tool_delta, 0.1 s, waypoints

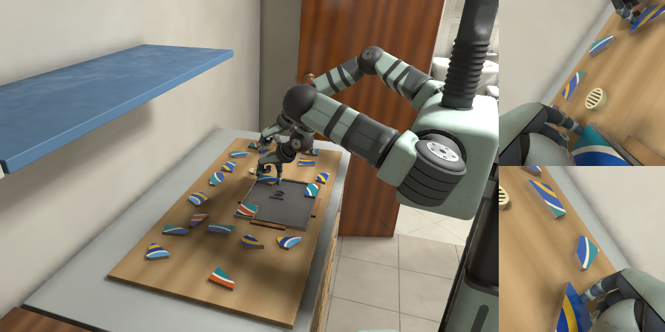R 75 611 1311, 0 100 0, -98 0 18, 37, tips 13 5 105, 13 73 105, 6 37 62, -8 34 56. L 62 603 1087, -8 99 7, 85 10 -51, 43, tips 12 -2 105, 13 -78 105, 5 -38 53, -9 -36 47. Base. Camera 639, 0 46 89, 100 0 0

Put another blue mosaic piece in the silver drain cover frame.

R500500499500500500484t501513500i501486500m500500497r500500497 L500500500500501500503t501502500i500498500m500500504r500501503 B500500500
